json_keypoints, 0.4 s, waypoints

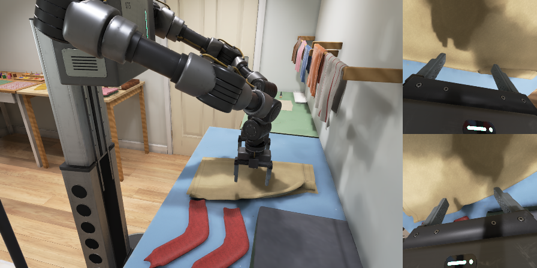R 521 -26 862, 0 0 -100, 100 -6 0, 100. L 533 160 861, 0 0 -100, -100 6 0, 100. Base. Camera 448 -824 1410, -13 90 -42, 99 14 0
{"right": {"points": [521.7, -25.8, 981.6, 461.5, -22.6, 861.9, 580.8, -29.7, 861.3]}, "left": {"points": [532.7, 159.9, 980.8, 472.6, 163.7, 860.9, 592.7, 156.6, 860.8]}, "base": [0.0, 0.0, 0.000]}

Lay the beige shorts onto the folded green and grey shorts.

{"right": {"points": [521.9, -26.5, 938.9, 461.9, -22.4, 819.1, 581.1, -31.1, 818.8]}, "left": {"points": [534.8, 159.2, 937.6, 474.7, 163.4, 817.7, 594.7, 155.3, 817.6]}, "base": [0.2, 0.0, 0.000]}
